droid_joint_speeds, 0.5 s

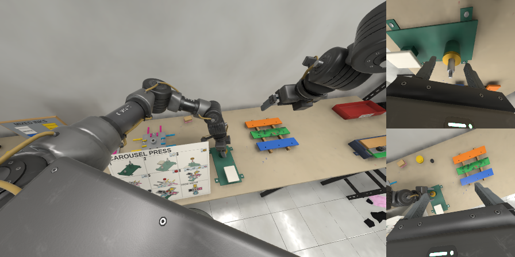R joints 120 27 -106 113 -70 -2 -26, 570 -154 404, 44 10 -89, 37 -93 8, 110. L joints 77 9 -107 83 -49 -8 80, 520 -18 78, 7 -34 -94, 99 17 1, 68. Torso joints 888. Base. Head 20 52. Camera 121 26 727, 58 21 -78, 34 -94 0

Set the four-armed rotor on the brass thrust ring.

[0.00, 0.00, 0.00, 0.00, 0.00, 0.00, 0.00, 0.00, 0.25, 0.09, 0.16, 0.26, -0.30, -0.02, 0.36, 0.55, 0.000, 0.000, 0.000, 0.000, 0.00, 0.00]
